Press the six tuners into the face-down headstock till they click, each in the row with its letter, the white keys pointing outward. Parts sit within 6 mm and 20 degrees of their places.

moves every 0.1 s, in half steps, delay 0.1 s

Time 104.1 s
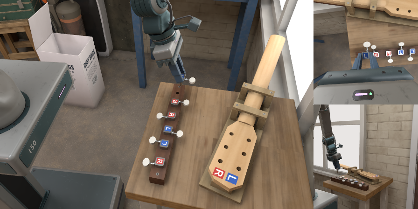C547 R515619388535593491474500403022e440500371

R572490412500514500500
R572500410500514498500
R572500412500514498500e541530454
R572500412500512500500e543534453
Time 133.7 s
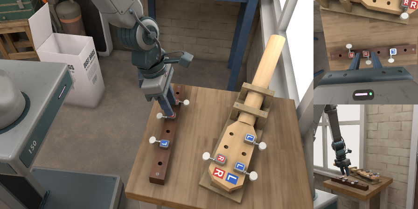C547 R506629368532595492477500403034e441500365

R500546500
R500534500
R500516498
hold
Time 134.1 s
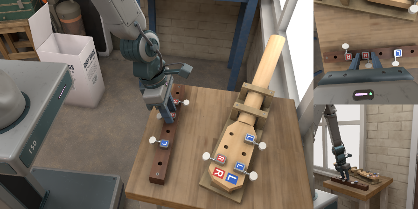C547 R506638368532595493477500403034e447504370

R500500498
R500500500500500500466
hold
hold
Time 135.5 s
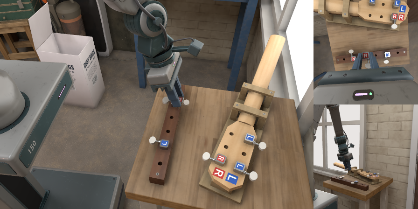C547 R510619365532594491472500404022e437498359

R601492447500518500500e557536469
R599502447500518498500e564542473
R591506451500518498500e561544478
R577512460500514498500
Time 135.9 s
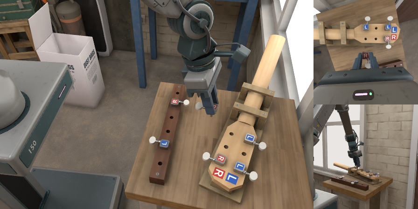C547 R530616355529595487460500408022e447504352

R557518469500510498500
R533520482
R515520493
R504514499
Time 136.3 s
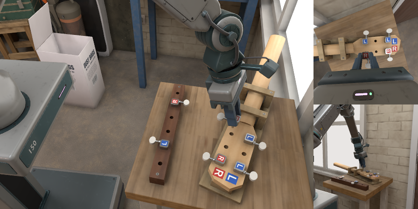C547 R543619348529595485453500412022e456512350

R500504500
hold
hold
hold
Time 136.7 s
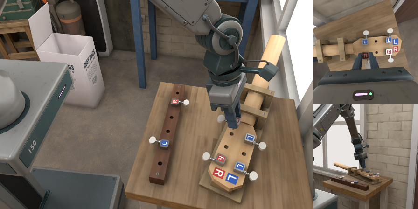C547 R543621348529595485453500412022e457513350

R500512500498500500500
R498524500
R498536500
R500540498
R500538500
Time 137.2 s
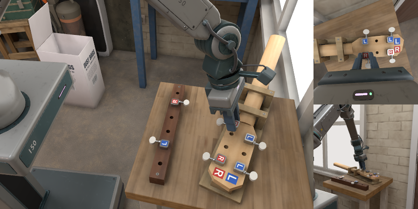C547 R543625348529594484453500412022e459514351

R500534500
R498532500
R498528498
R498532500
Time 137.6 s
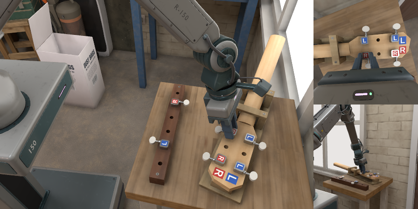C547 R543631348529594484453500412022e462517352

R498538500
R498538500
hold
hold
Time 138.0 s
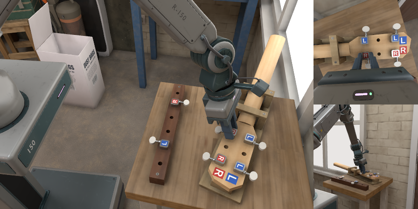C547 R543632348531594484453500412022e462518353

R498516500
R498498500
R498494500
hold
hold
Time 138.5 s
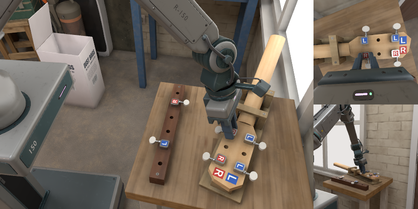C547 R543632348530594484453500412022e462517352

R498496500500500502512
hold
hold
R500498500
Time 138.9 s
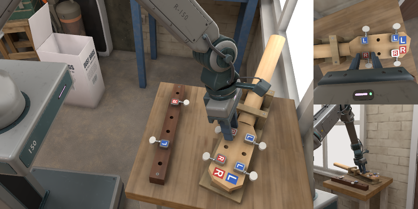C547 R543631348529594484453500412034e462517352

R500494500
R500486500
R496466501
R490448508500498502500
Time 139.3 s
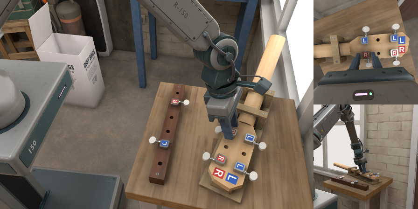C547 R543630348529594484453500412034e461517352

R466450532502494508500
R441464558505488515500
R425482576509484521500e468474495
R419494578509484523500
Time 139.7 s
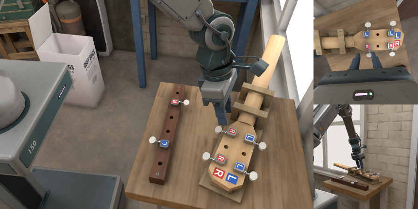C547 R537621354525596487457499410034e455510352

R419502576509484523500
R421504579509484521500
R426514574509484521500
R434524562508486519500
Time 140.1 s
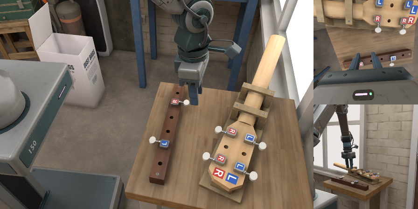C547 R520620370511599495468499405034e450506353

R450536544507488515500
R470540529504492509500
R485536514503496505500
R495526505
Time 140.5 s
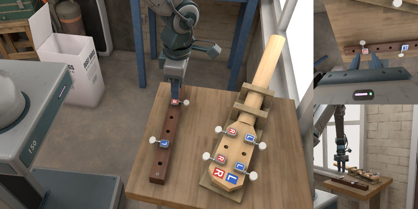C547 R509627380501600500476500403034e452508354

R500512498
hold
hold
R500522498
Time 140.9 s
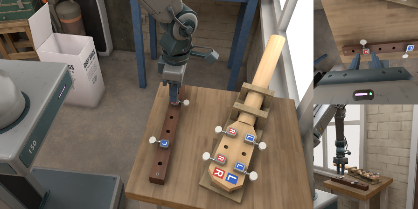C547 R509630381500600501477501403034e454509354

R499540496
R500546498
R500534500
R498518500
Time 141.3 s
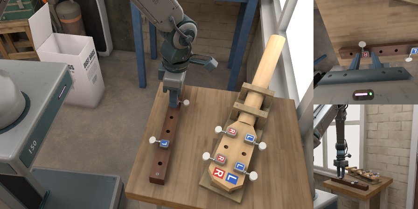C547 R509636380500600501477501403034e457512354

hold
R500500500
R500500500500500500466
hold
